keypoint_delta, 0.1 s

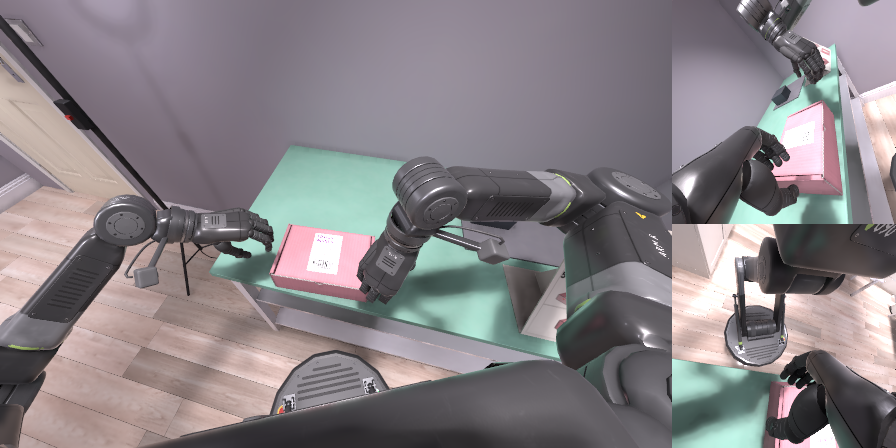R 117 419 195, 25 90 37, -56 44 -70, 56, tips 15 12 125, 21 82 125, 4 83 125, -12 83 122, -28 85 109. L -176 433 265, 24 96 13, -92 27 -30, 34, tips 15 -22 124, 21 -71 125, 4 -71 125, -12 -72 122, -28 -74 109. Base. Head -10 50. Camera 1389, 0 79 62, 100 -1 0

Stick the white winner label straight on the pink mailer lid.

R517499504511504489492504485t500495500i500504500m500504500r500504500l501501500 L476497499492503495507496510t500507500i500493500m500493500r500493500l500493500
